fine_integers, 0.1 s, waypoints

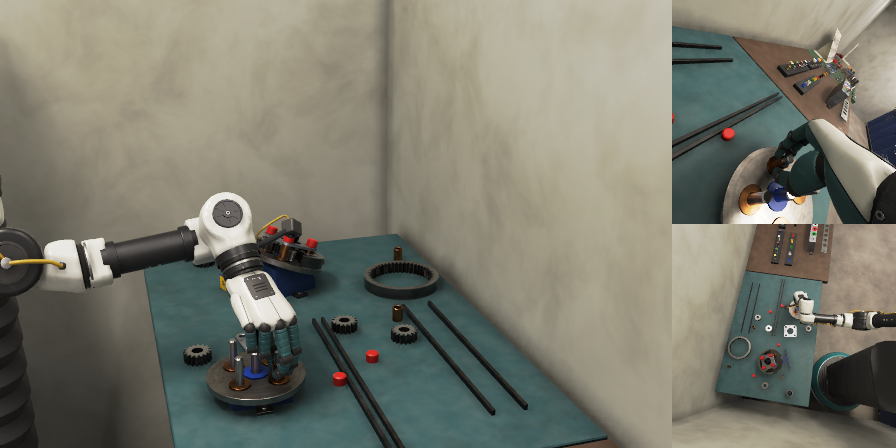R 460 -476 903, 2 -5 -100, 14 -99 5, 11, tips 15 33 124, 23 59 125, 6 59 125, -10 43 56, -22 42 50. Base. Camera 79 -1488 1491, 40 85 -33, 90 -43 -1
45961,-47619,90330,30846,2100,210,1089,1484,3335,12385,2336,5940,12483,624,5907,12530,-995,4329,5578,-2186,4171,5044,0,0,0

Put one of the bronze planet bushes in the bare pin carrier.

45929,-47609,90361,30769,1967,73,1627,1486,3133,12385,2342,6192,12486,623,6161,12537,-1006,4352,5566,-2148,4172,5036,-16,12,-9
